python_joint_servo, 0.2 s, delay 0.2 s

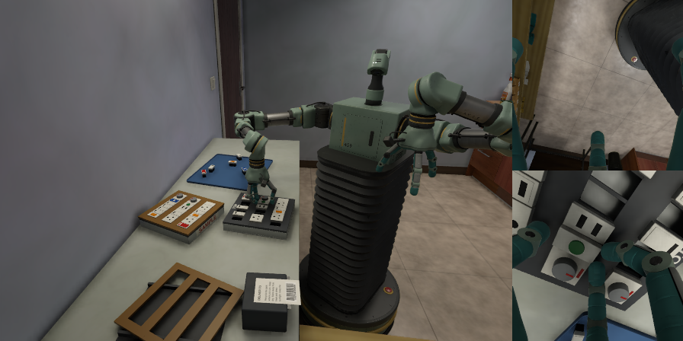R joints 86 44 -89 107 -127 106 -92, 481 -209 64, 1 2 -100, 53 -85 -1, 40, tips 0 -58 147, 13 5 146, -11 5 145. L joints 117 58 -82 121 -113 139 -74, 356 279 295, 0 0 -100, 0 -100 0, 142, tips 0 82 147, 71 -41 147, -71 -41 147. Torso joints 324. Base. Camera 1161 496 658, -62 -65 -43, -72 70 -1
right.servo_j([1.503, 0.768, -1.556, 1.873, -2.217, 1.858, -1.612])
right.gripper.move(0.040)
right.move_thumb(0.000, -0.058, 0.147)
right.move_index(0.013, 0.005, 0.146)
right.move_middle(-0.011, 0.005, 0.145)
left.servo_j([2.045, 1.014, -1.428, 2.109, -1.981, 2.421, -1.297])
left.gripper.move(0.142)
left.move_thumb(0.000, 0.082, 0.147)
left.move_index(0.071, -0.041, 0.147)
left.move_middle(-0.071, -0.041, 0.147)
torso.move(0.324)
base.move(0.000, 0.000, 0.000)

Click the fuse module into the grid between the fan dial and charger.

right.servo_j([1.532, 0.740, -1.562, 1.900, -2.219, 1.901, -1.569])
right.gripper.move(0.041)
right.move_thumb(0.000, -0.059, 0.147)
right.move_index(0.012, 0.006, 0.146)
right.move_middle(-0.012, 0.007, 0.146)
